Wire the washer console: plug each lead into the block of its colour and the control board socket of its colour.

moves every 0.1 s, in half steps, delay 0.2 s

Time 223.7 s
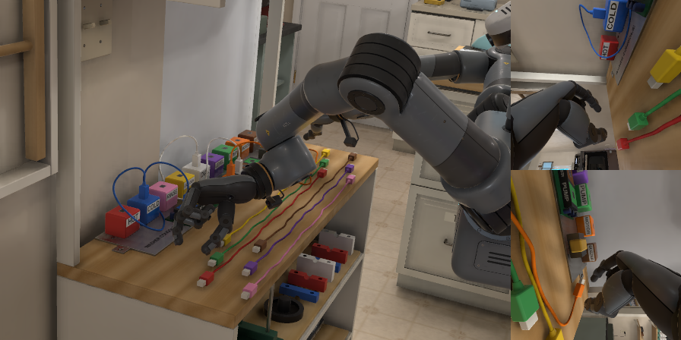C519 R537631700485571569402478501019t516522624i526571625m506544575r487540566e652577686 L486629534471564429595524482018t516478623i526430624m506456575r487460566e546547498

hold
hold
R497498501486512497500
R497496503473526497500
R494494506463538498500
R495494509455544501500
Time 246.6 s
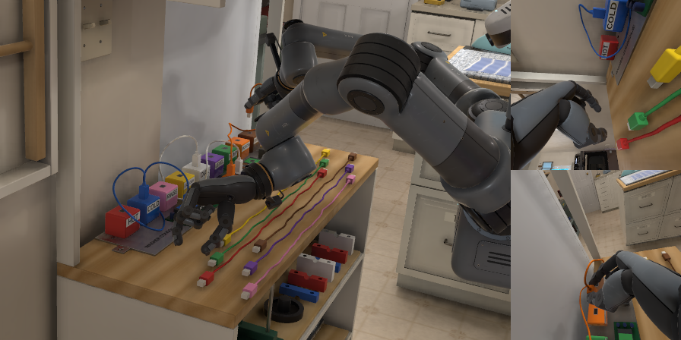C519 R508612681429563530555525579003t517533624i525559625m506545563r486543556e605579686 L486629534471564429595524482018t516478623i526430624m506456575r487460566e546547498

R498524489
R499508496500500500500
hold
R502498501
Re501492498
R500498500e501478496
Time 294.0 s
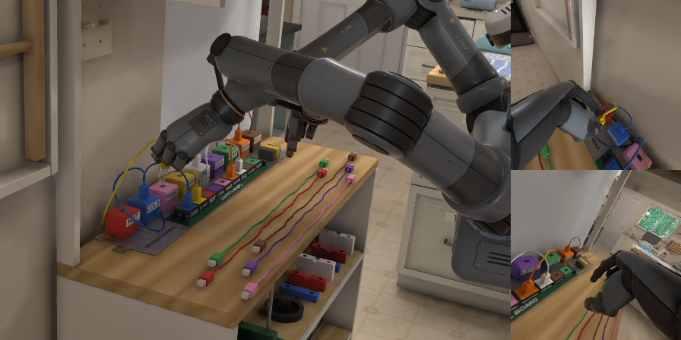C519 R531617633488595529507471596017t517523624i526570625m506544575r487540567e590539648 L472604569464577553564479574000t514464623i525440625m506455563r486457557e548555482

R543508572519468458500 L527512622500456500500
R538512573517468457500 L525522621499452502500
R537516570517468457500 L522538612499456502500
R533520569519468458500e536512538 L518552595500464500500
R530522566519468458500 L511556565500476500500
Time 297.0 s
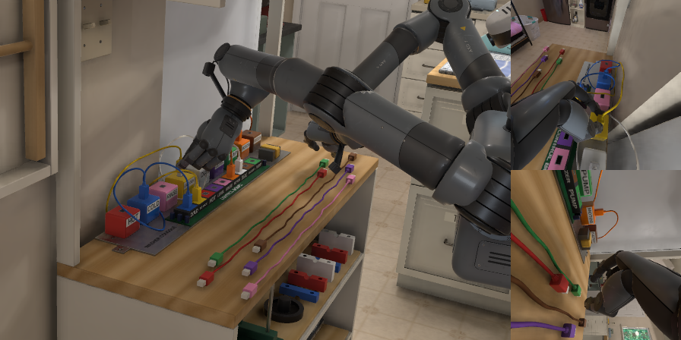C519 R553632676529565571420476555017t517523624i526570625m506544575r487540567e610549674 L476625614439577520497472596000t514464623i525440625m506455563r486457557e540570552

L497508501501500498500
L499504504497502501500
hold
hold
L499502502500500500500
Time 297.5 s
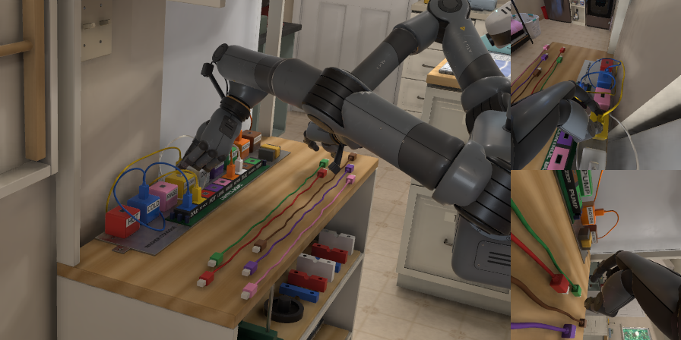C519 R553632676529565571420476555017t517523624i526570625m506544575r487540567e610549674 L476625614440577522496470595000t514464623i525440625m506455563r486457557e540570551

hold
L500504500504496499500t508473489i498526488
L498508499511490498500t508472488i498527487
L496510499519484494500t509471487
L494514500522480491500
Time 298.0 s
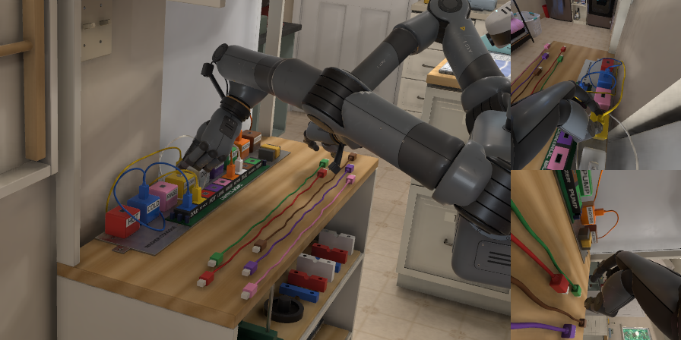C519 R553632676529565571420476555017t517523624i526570625m506544575r487540567e611549674 L476625614440577522494468595000t513464623i525440625m506455563r486457557e540570551

L492518499520482490500
L492520497518490491500
L495522496513498494500
L498524499
L499526504496500499500t509473488i498526486
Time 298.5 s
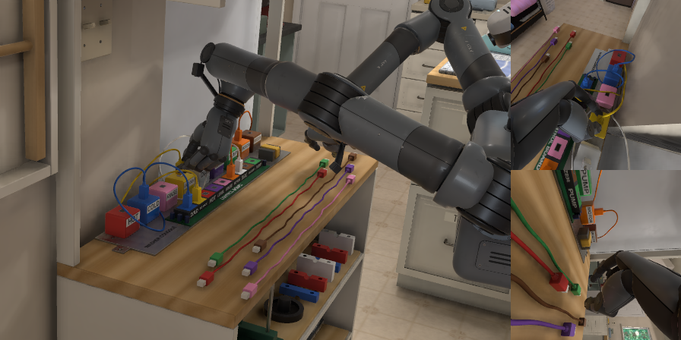C519 R554632676529565571420476555017t517523624i526570625m506544575r487540567e610549674 L475625613441576527480453586000t511463622i525441624m506455563r486457557e537572548

L499526508487500502500
L496526511484500503500
L494518511489500502500
L494512506497500501500
L491512501507502498500
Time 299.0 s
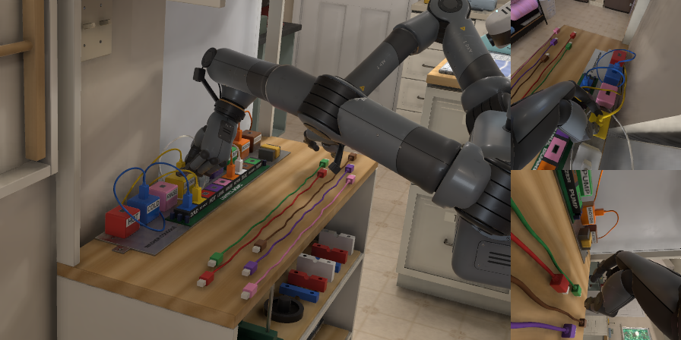C519 R553632676529565571420476555017t517523624i526570625m506544575r487540567e610549674 L475628614440576522480458589000t507462621i524443623m506455563r486457557e538573550

L492510499508502494500
L498504499
L499502502500500500500t515474489i498524488
L499502502
hold
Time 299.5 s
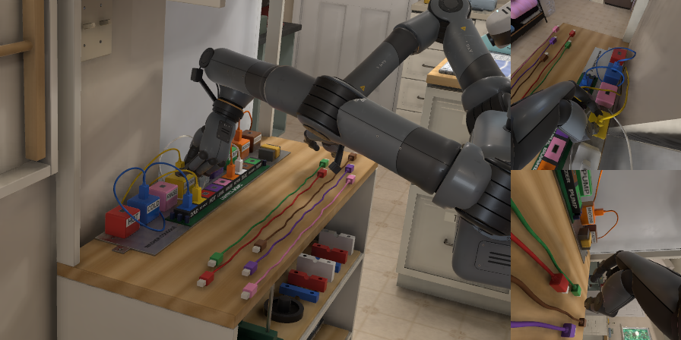C519 R553632676529565571420476555017t517523624i526570625m506544575r487540567e611549674 L475628614441577525480456588000t507462621i524444623m506455563r486457557e538573549

L499504502
hold
hold
hold
hold
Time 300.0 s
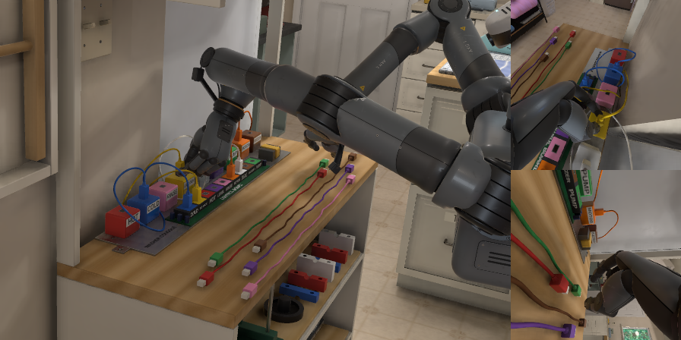C519 R553632676529565571420476555017t517523624i526570625m506544575r487540567e611549674 L475628614440576525480456588000t508463622i524443624m506455563r486457557e538573549

hold
hold
hold
hold
Lt515473489i498525487
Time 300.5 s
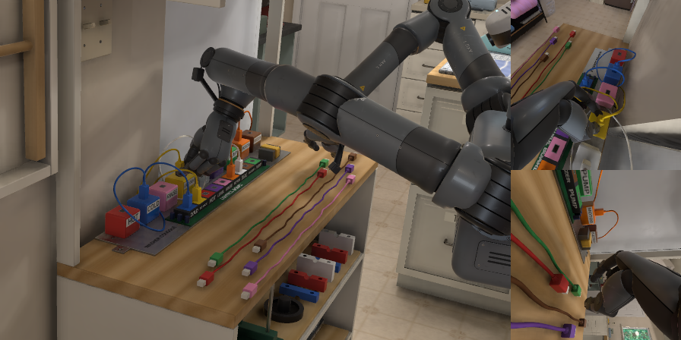C519 R553632676529565571420476555017t517523624i526570625m506544575r487540567e611549674 L475628614440576525480456588000t508463622i524443624m506455563r486457557e538573549

hold
Lt510483494i499516493
L499500502t502497499i500503499
L500498500496504501500t500501500i500499500
L500496500489514502500t500501500i500499500
L500490500483526507500t501502500i500498500
L502482501478532509500t501502500i500498500
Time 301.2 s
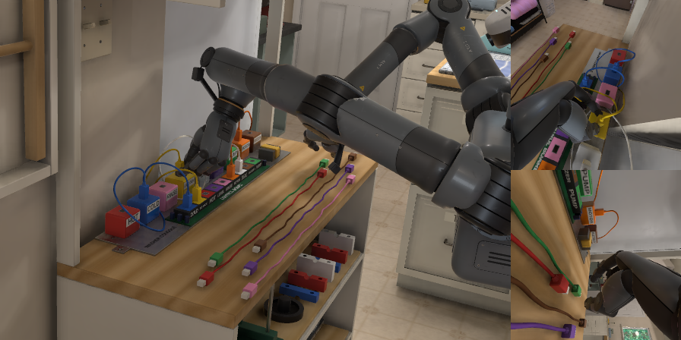C519 R553632676529565571420476555017t517523624i526570625m506544575r487540567e611549674 L475628613441577524483458589000t507464622i525441624m506455563r486457557e538572549

L502476501475534510500t504507501i501495500m500501503r500501503
L503476503478530509500t506507501i500494500m500501507r500501505
L501478503482524509500t506505501i500495500m500502507r500501505
L500488500490512505500t505502501i500499501m500500507r500501505
L500496500m500500505r500501505
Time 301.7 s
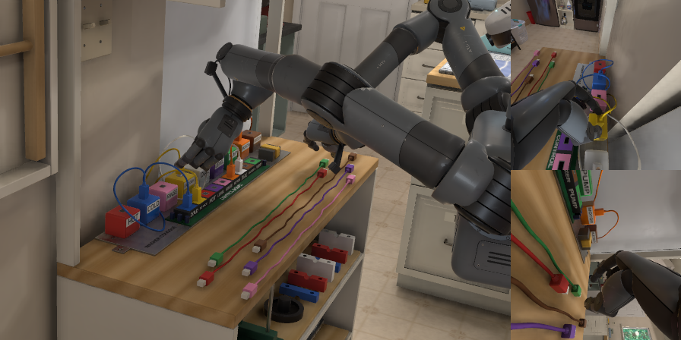C519 R553632676529565570420476555017t517523624i526570625m506544575r487540567e611549674 L475623614442577526510475596008t511470623i525435624m506456566r487458559e539567548

Lr500501504
Lt501500500i500501500m500500502
Lt501495500i500505500
L500496500i500506500
L500494500i499506500
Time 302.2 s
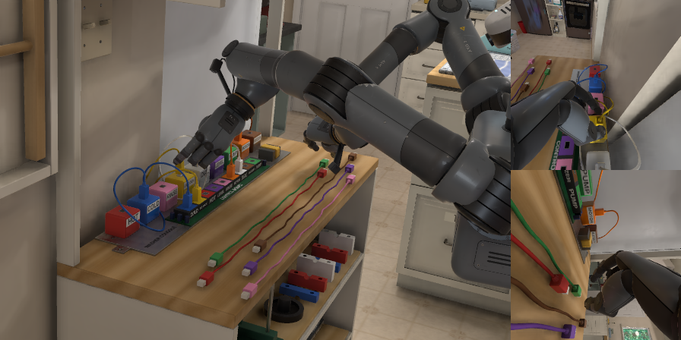C519 R553632676529565570420476555017t517523624i526570625m506544575r487540567e611549674 L475622614441577525515480597011t516473624i525434625m506457574r487460566e540566548

Lt500496500i499506500
L500498500t500496500
Lt500496500
Lt500496499i499507498
Lt500498500i500501499
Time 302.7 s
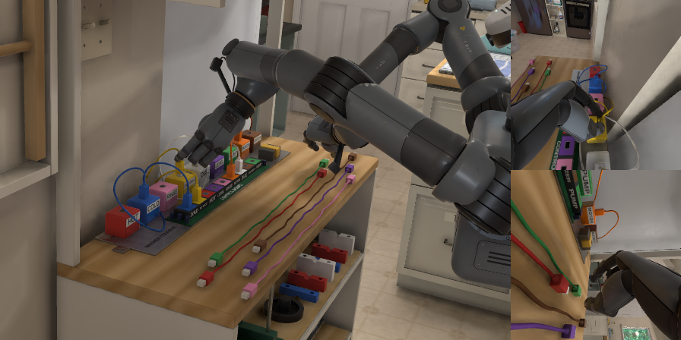C519 R553632676529565570420476555017t517523624i526570625m506544575r487540567e611549674 L475621614441577525515480597000t517465624i524443625m506457575r487460566e540565548

hold
hold
hold
L499502497
L499504496
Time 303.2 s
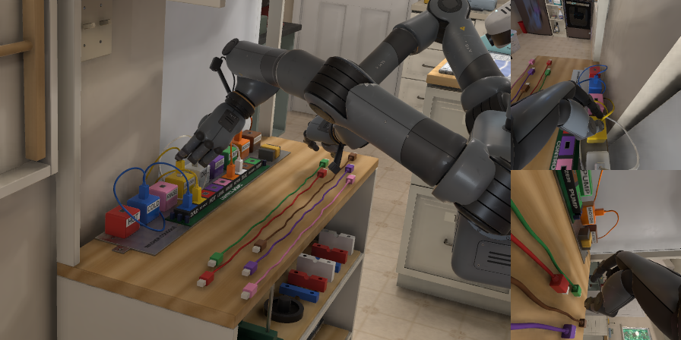C519 R553632676529565570420476555017t517523624i526570625m506544575r487540567e611549674 L475621614441577525515480597000t517463624i524444624m506457575r487460566e540565548

L499504496
L499504497
L500506500
L500510500
L499514502
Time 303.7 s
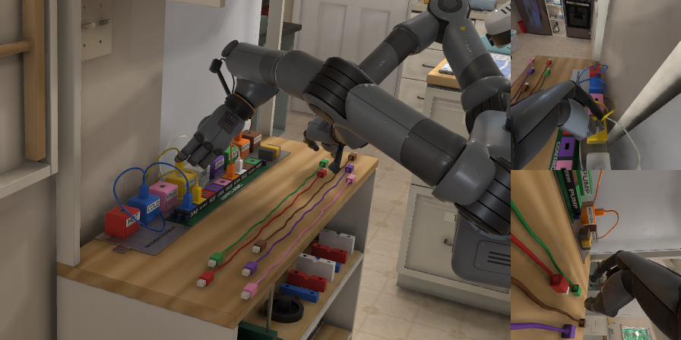C519 R553632676529565570420476555017t517523624i526570625m506544575r487540567e611549674 L475622614441577525515480597000t517463624i524444624m506457575r487460566e540566548

L497520501
L496522501
L494524498t498500500i500499501
L496528499t498499500
L499528497t499494498i500504499m500500499r500500499
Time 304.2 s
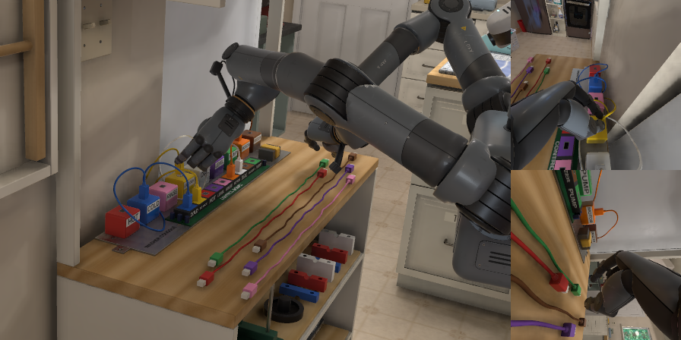C519 R554632676529565571420476555017t517523624i526570625m506544575r487540567e610549674 L475623614440576526515479597000t518464624i524445624m506457575r487460566e540566548

L500528500t499489497i499508497m500500497r500500497
L497520501t499490497i499506497
L496520505t499491497i499504498m500500497r500500497
L496518505t499493498i500502499m500500497r500500497
L495508502i500504499m500500497
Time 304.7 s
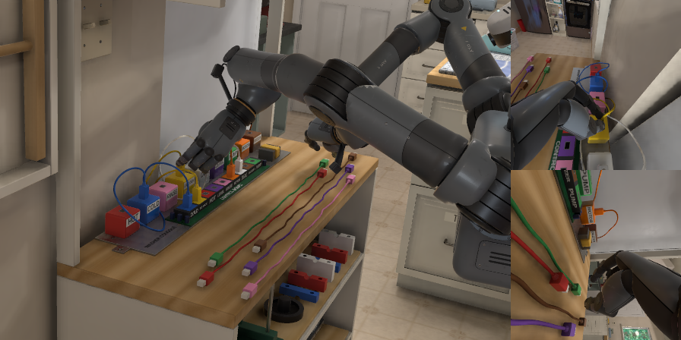C519 R554632676529565571420476555017t517523624i526570625m506544575r487540567e610549674 L476624614440576526515479597000t518463624i524446624m506456572r487460563e539566548

L495496502t500490497i500507497m500500497r500500497
L496494501t500489497i499508497m500500497
Lt501491497i500507497m500500497r500499497
Lt501493498i499506498m500500497
Lt501495499i499504499m500499498
